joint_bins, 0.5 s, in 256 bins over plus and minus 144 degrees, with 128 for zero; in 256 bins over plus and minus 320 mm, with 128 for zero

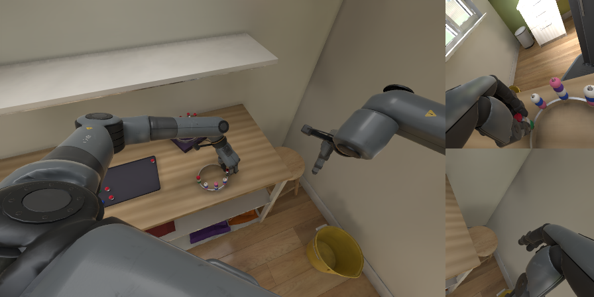R joints 70 71 -65 118 -125 81 -98, 519 -145 1074, 0 0 -100, 96 -28 0, 96, tips 17 -13 122, 29 106 123, 6 107 125, -18 107 121. L joints 49 53 -70 87 109 -60 -83, 501 154 841, 1 0 -100, 35 94 1, 5, tips 19 -35 123, 25 -58 125, 6 -55 124, -14 -43 56. Torso joints 752. Camera 120 26 1500, 58 23 -78, 36 -93 0

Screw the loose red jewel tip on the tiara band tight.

128 128 128 128 128 128 128 255 128 128 128 128 128 128 128 128 128 128 128 128 130 124 128 123 128 120 119 0 128 128 128 128 128 128 128 128 128 128 128 128 128
